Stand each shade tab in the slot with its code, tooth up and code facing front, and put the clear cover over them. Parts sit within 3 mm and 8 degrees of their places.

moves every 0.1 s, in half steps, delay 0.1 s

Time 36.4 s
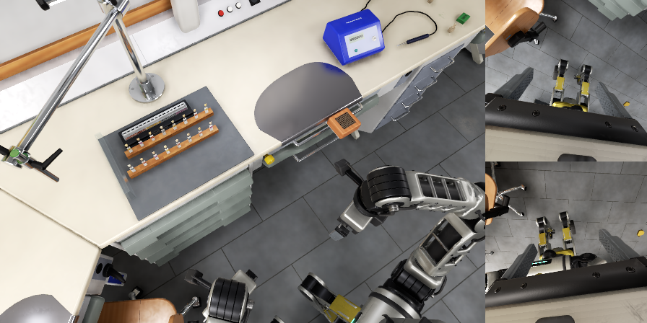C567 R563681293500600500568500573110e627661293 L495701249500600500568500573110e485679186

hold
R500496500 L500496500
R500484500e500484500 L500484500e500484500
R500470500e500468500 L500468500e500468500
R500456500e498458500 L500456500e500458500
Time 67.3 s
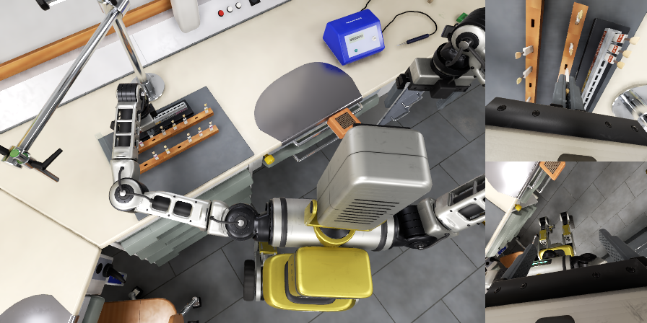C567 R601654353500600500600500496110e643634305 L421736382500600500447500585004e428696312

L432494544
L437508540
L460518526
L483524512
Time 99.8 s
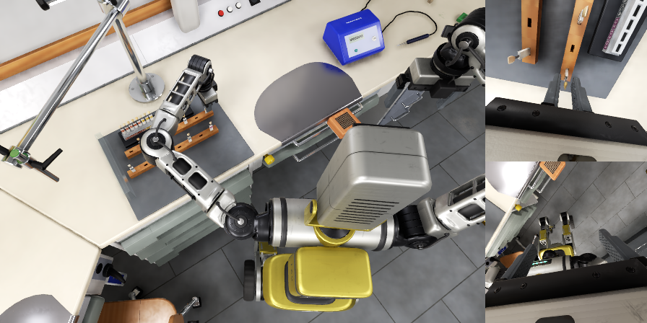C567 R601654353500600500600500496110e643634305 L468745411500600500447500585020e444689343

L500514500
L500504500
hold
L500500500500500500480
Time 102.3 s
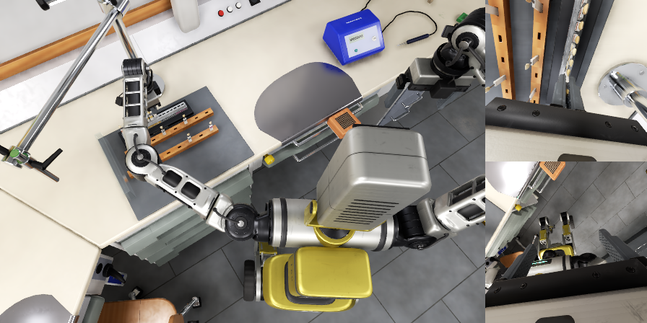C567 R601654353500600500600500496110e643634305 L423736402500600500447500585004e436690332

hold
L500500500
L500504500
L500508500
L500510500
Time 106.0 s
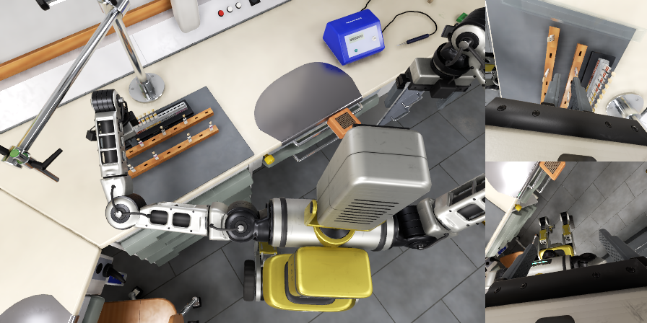C567 R601654353500600500600500496110e643634305 L412725366500600500447500585020e426699302

L491502471
Re500498500 L491506467e499504470
L486518451e499506450
L482532439
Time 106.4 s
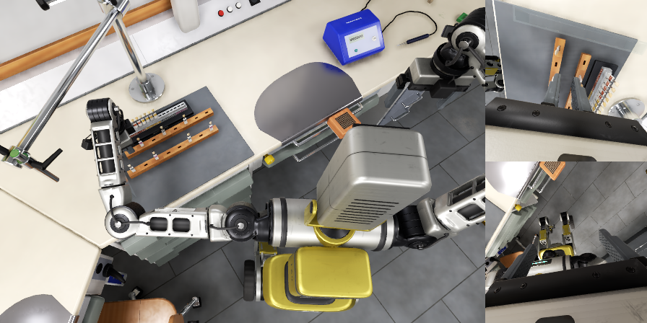C567 R601654353500600500600500496110e643634305 L410726359500600500447500585020e426701296

L486536459
L494534482
L500520498
L500506500
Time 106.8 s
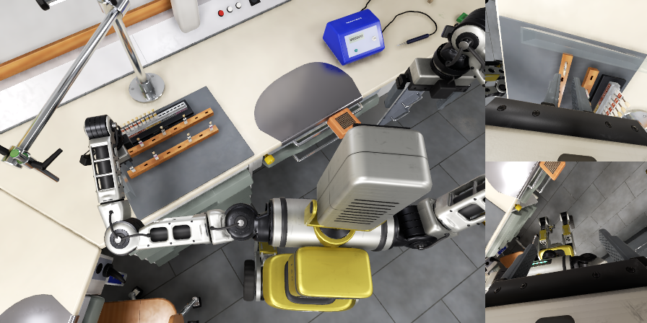C567 R601654353500600500600500496110e643634305 L408733351500600500447500585020e426703286

hold
hold
L500532500
L500562498
L500568498
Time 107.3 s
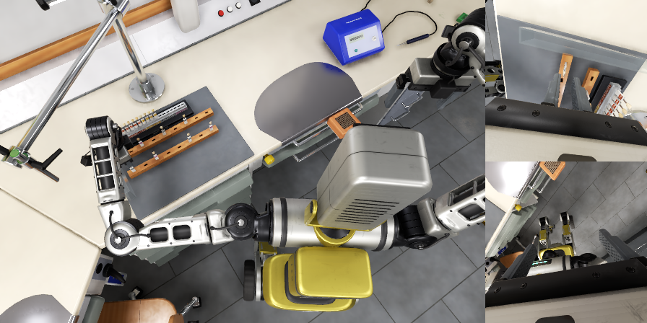C567 R601654353500600500600500496110e643634305 L408736352500600500447500585020e426703286

L500556500
L502534500
L500514498
L500502500
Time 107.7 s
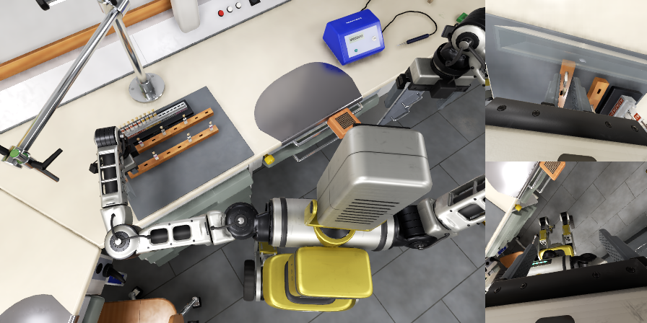C567 R601654353500600500600500496110e643634305 L408748351500600500447500585020e427703283

hold
L500500500500500500480
hold
hold
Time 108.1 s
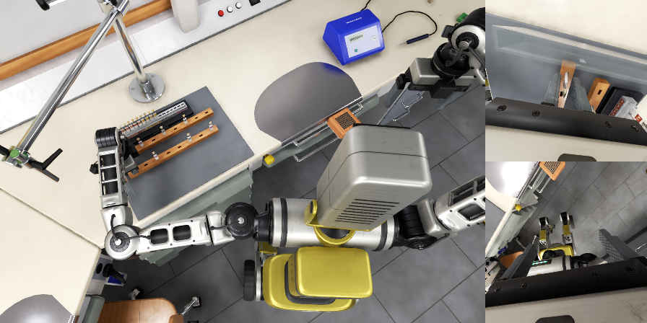C567 R601654353500600500600500496110e643634305 L408748351500600500447500585018e427703282

hold
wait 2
Le498486498
Le500476496
Re502498500 Le500472498
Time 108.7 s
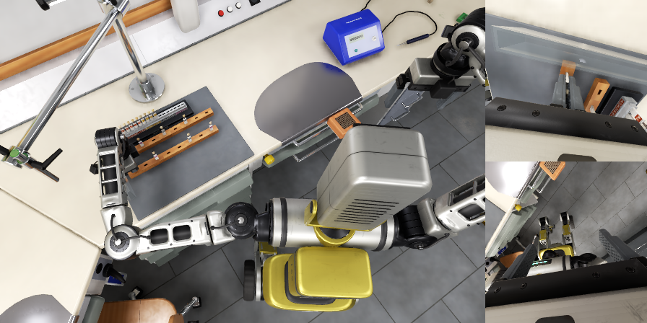C567 R601654353500600500600500496110e643634305 L408748351500600500447500585004e427702282

Re502502500 Le500474498
Le502474500
Le502472500
Le502474500
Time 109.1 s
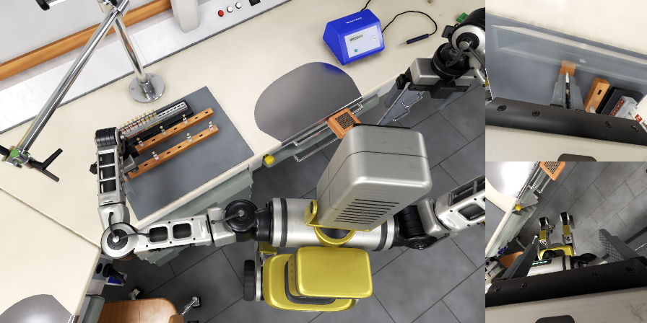C567 R601654353500600500600500496110e643634305 L408748351500600500447500585004e427696282

Le502478500
Le502474502
Le504470500
Le504470502
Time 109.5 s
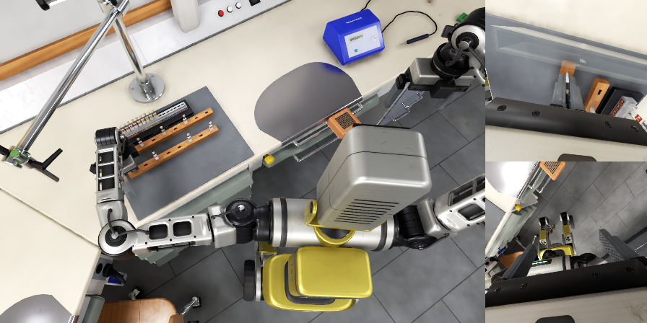C567 R601654353500600500600500496110e643634305 L408748351500600500447500585004e427691282

Le505468506
Le506466503
Le507466505
Le507466509
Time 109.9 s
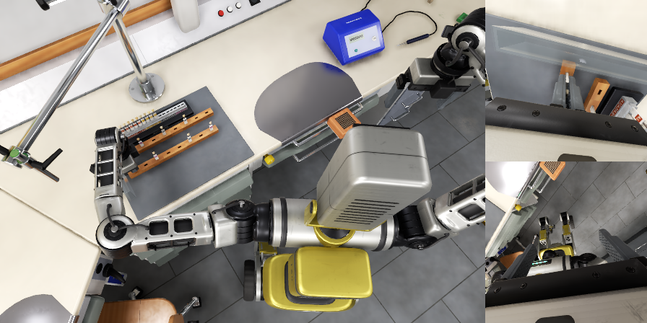C567 R601654353500600500600500496110e643634305 L408748351500600500447500585004e428684283

Le509462509
Le511460511
L500490500e511464509
L500464500e510474501
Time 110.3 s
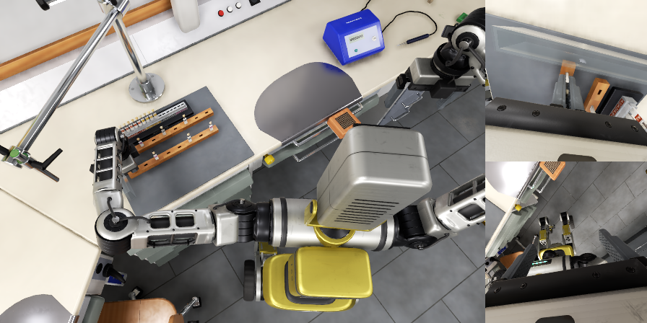C567 R601654353500600500600500496110e643634305 L408748351500600500447500585004e430676285

L501436506
L506412518
L513406533
L519416553
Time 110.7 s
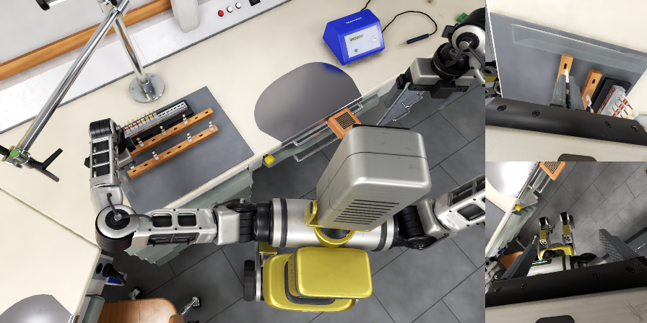C567 R601654353500600500600500496110e643634305 L408735353500600500447500585004e432672285

L524430568e499492558
L527444578e507480574
L530452586e518470583
L531466594e526466590
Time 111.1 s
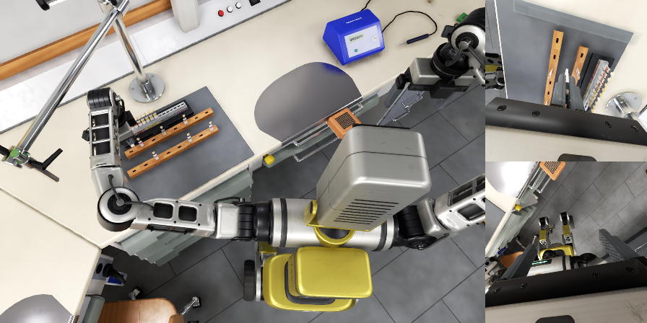C567 R601654353500600500600500496110e643634305 L413719366500600499447500585004e432669297

L533480599e537466595
L535492603
L538500607
L533518597
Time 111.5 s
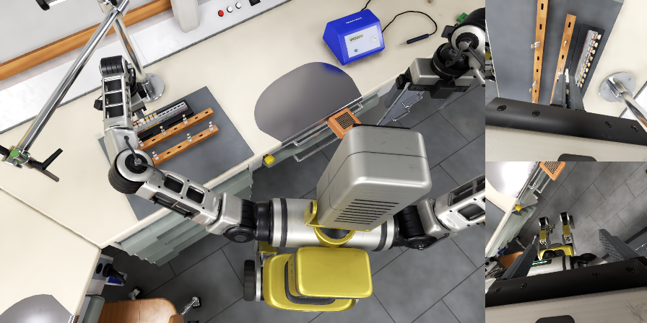C567 R601654353500600500600500496110e643634305 L420714387500600499447501585004e440663318

L527540580
L515568551
L504590522
L498584504
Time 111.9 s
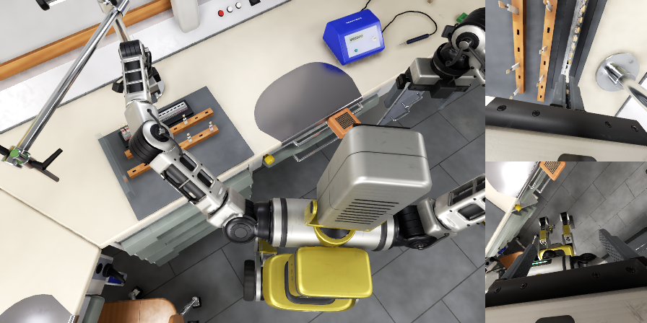C567 R601654353500600500600500496110e643634305 L427723404500600499448501585004e447666335

L498560500
L500530500
L500510498
L500502498
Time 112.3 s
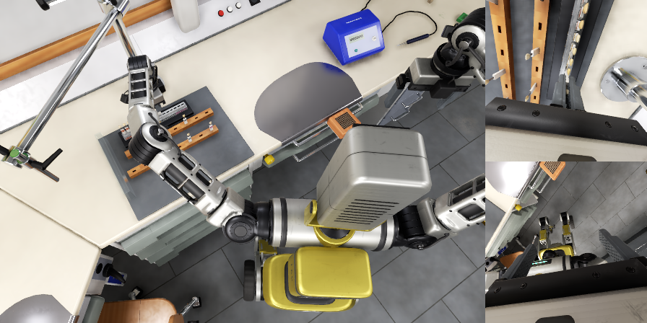C567 R601654353500600500600500496110e643634305 L427736404500600500447500585004e445670336

hold
hold
L498502500
L498504500
L498508500
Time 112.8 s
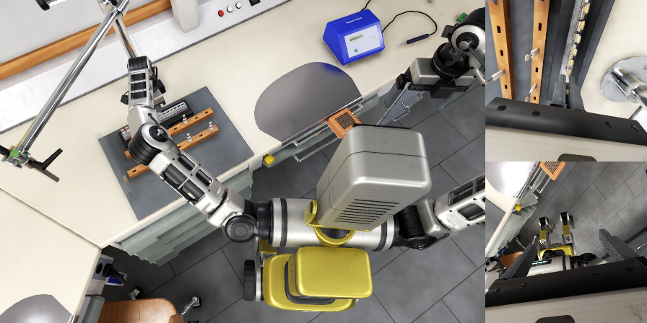C567 R601654353500600500600500496110e643634305 L426736404500600500447500585004e445670335

L498512500
L500512498
L500512500
L500514500
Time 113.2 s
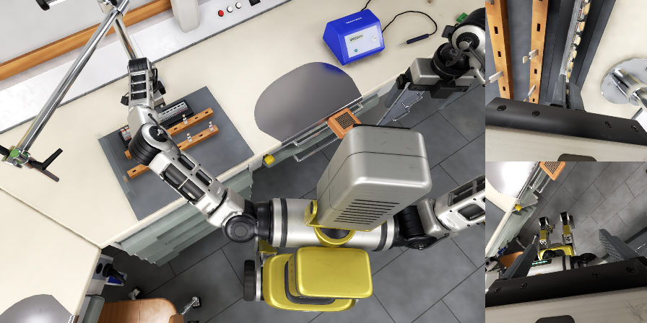C567 R601654353500600500600500496110e643634305 L426738404500600500447500585004e445670336

L500512500
L500510500
L500510500
L500512500
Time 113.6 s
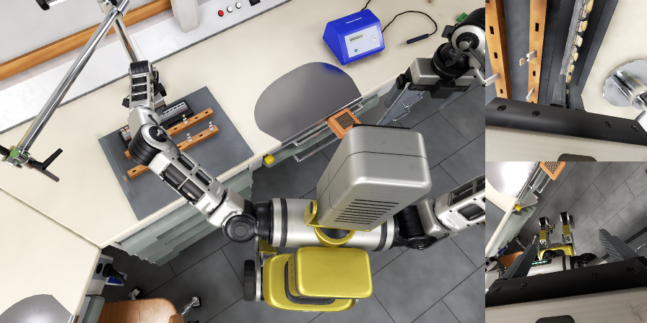C567 R601654353500600500600500496110e643634305 L426741404500600500447500585004e445671336

L500512500
L500512500
L500508500
L500504500
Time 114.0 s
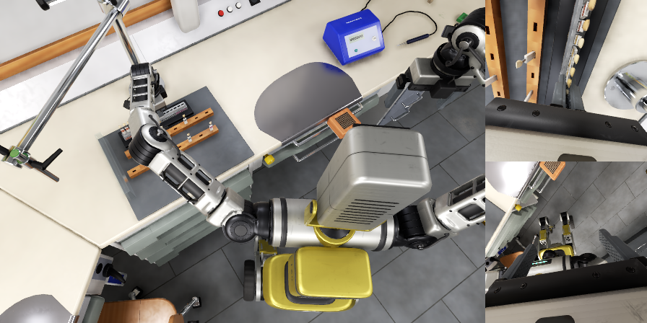C567 R601654353500600500600500496110e643634305 L426744404500600500447500585004e444672336

hold
hold
L500502500500500500516
hold
hold
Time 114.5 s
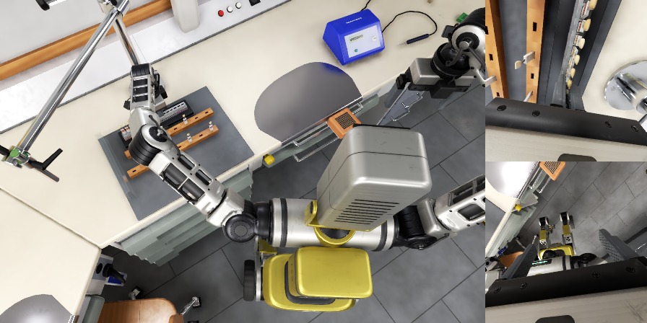C567 R601654353500600500600500496110e643634305 L426744404500600500447500585004e444672336

hold
L500488500
L500468500
L500442500
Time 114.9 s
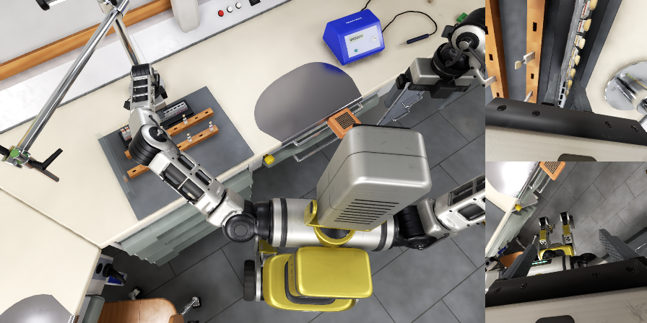C567 R601654353500600500600500496110e643634305 L426743404500600500447500585020e444672336

L502418496
L508418477
L515442446
L518480428
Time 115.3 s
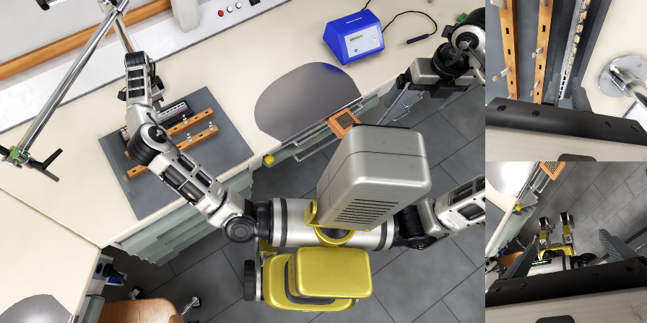C567 R601654353500600500600500496110e643634305 L427728402500600500447500585020e445666332

L520518430
L515540448
L508542475
L503530494
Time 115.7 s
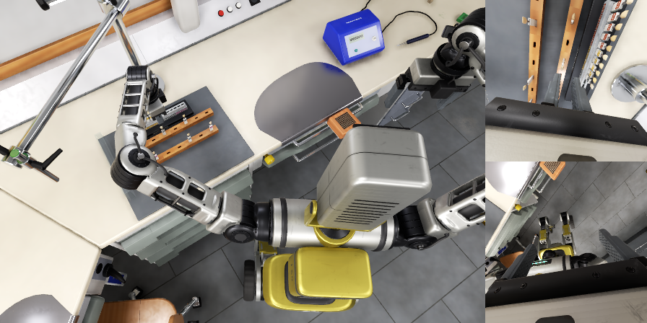C567 R601654352500600500600500496110e643634305 L431730388500600500447500585020e438664317

hold
hold
hold
L500500500
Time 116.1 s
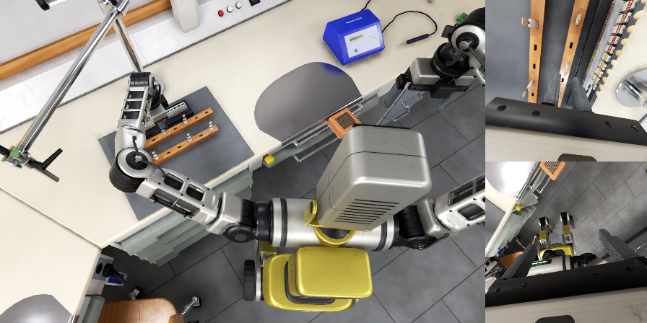C567 R601654353500600500600500496110e643634305 L431733388500600500447500585020e438665317

L500506500
L500532500
L500560500
L498568500
L498556500
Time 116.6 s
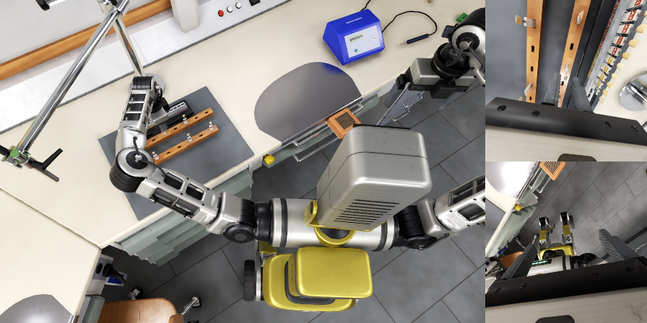C567 R601654353500600500600500496110e643634305 L431740387500600500447500585020e437668318

L500532500
L502514500
hold
L500500500
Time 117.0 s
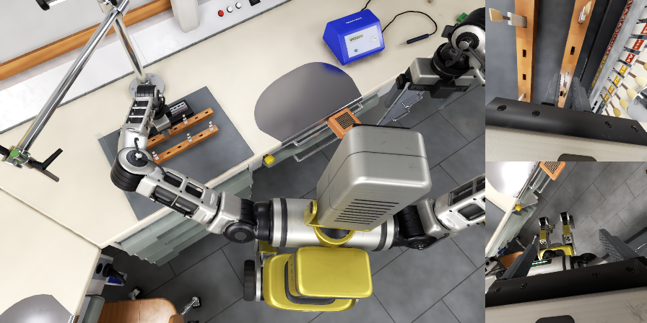C567 R601654353500600500600500496110e643634305 L431748388500600500447500585020e436670319

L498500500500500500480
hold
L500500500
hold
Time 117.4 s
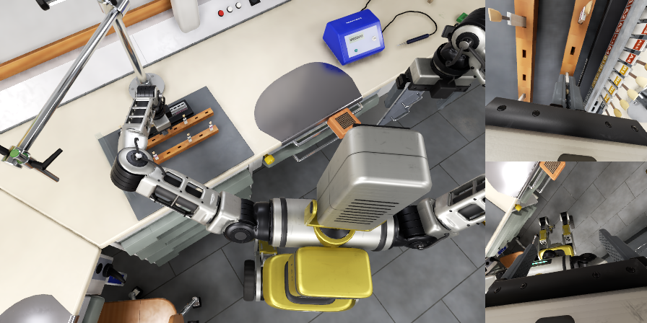C567 R601654353500600500600500496110e643634305 L431748388500600500447500585004e436670319

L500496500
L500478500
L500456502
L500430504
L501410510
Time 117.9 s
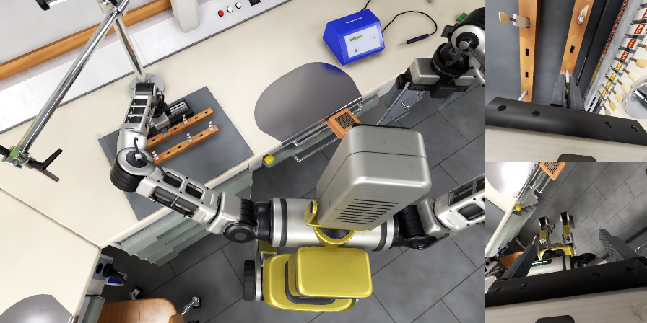C567 R601654353500600500600500496110e643634305 L431743388500600500447500585005e436669318

L500402522
L497408534
L495424553
L496448565
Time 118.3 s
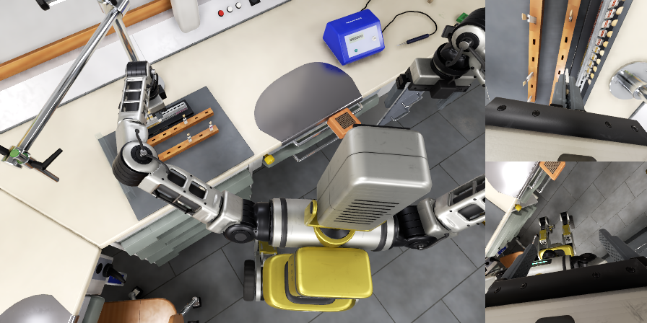C567 R601654353500600500600500496110e643634305 L431724392500600500447500585004e441662321

L498498562
L497544551
L495574531
L497582512
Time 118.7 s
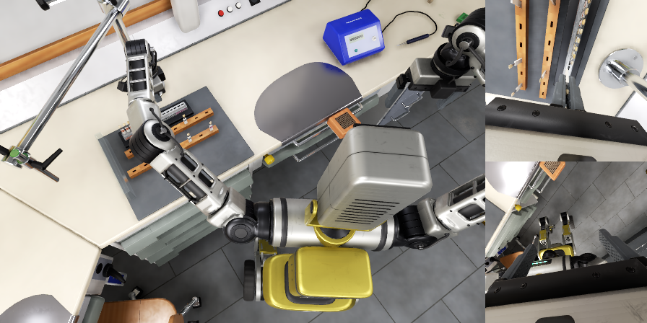C567 R601654353500600500600500496110e643634305 L430722404500600499447501585004e448664335

L500566502
L500544500
L500522500
hold
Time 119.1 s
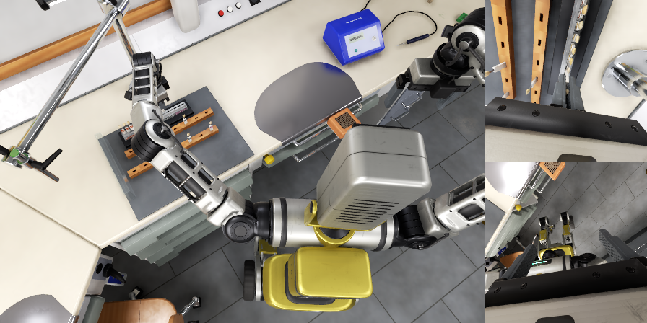C567 R601654353500600500600500496110e643634305 L430735406500600500447500585004e447669337

hold
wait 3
L500502500
L498504500
L498510498
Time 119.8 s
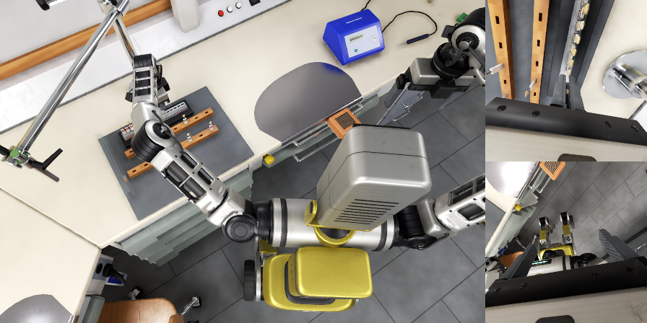C567 R601654353500600500600500496110e643634305 L430736406500600500447500585004e447669337

L500512500
L500512500
L500512500
L500512500
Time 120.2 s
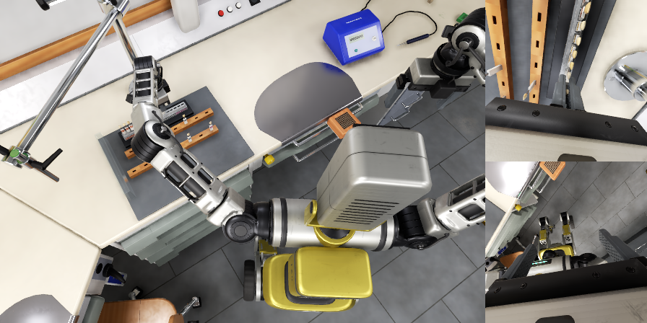C567 R601654353500600500600500496110e643634305 L430739406500600500447500585004e447670337

L500512500
L500512500
L500512500
L500510500
